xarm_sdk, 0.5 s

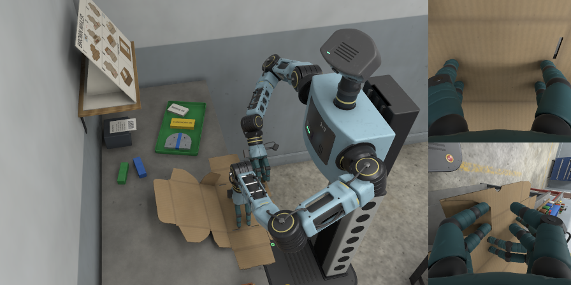R 263 -75 61, -2 74 -67, -1 67 74, 29, tips 19 -23 131, 19 23 131, -19 23 131, -19 -22 131. L 373 15 15, 0 0 -100, -1 100 0, 112, tips 18 66 131, 19 -67 131, -19 -66 131, -19 66 131. Base. Camera 624 830 1249, -13 -69 -72, -98 20 -1
right.set_servo_cartesian([262.8, -75.0, 60.8, 132.0, 0.0, -178.7])
right.set_gripper_position(220)
right.move_thumb(18.5, -22.6, 131.1)
right.move_index(18.6, 22.6, 130.8)
right.move_middle(-18.6, 22.8, 130.8)
right.move_ring(-18.6, -22.3, 131.3)
left.set_servo_cartesian([373.0, 15.3, 14.9, 180.0, 0.0, -179.6])
left.set_gripper_position(850)
left.move_thumb(18.4, 66.0, 131.3)
left.move_index(18.6, -66.5, 131.3)
left.move_middle(-18.6, -66.5, 130.8)
left.move_ring(-18.6, 65.6, 130.8)
base.move(0.0, 0.0, 0.0)

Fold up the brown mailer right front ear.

right.set_servo_cartesian([263.4, -60.9, 38.0, 132.1, 0.0, -178.8])
right.set_gripper_position(230)
right.move_thumb(18.5, -23.5, 131.1)
right.move_index(18.6, 22.9, 130.8)
right.move_middle(-18.6, 23.1, 130.9)
right.move_ring(-18.6, -22.2, 131.2)
left.set_servo_cartesian([374.2, 16.2, 10.2, 179.8, 0.1, -179.5])
left.set_gripper_position(770)
left.move_thumb(18.0, 64.8, 131.9)
left.move_index(18.6, -63.2, 132.8)
left.move_middle(-18.6, -66.2, 131.2)
left.move_ring(-18.6, 63.7, 132.0)
base.move(0.0, 0.1, 0.0)
